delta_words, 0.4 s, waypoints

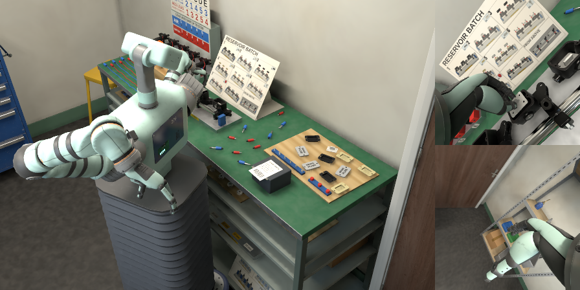R -180 780 810, 0 100 0, 88 0 -48, 81, tips 13 -10 103, 18 89 104, 3 90 105. L -129 1162 2023, 0 100 1, -81 1 -59, 2, tips 13 -32 105, 20 -47 105, 5 -46 105. Base. Camera 1284, -3 60 80, 100 4 0

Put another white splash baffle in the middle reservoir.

L down 3 tipaway 0 close 2t500498499i501500499m500501499 B500500500
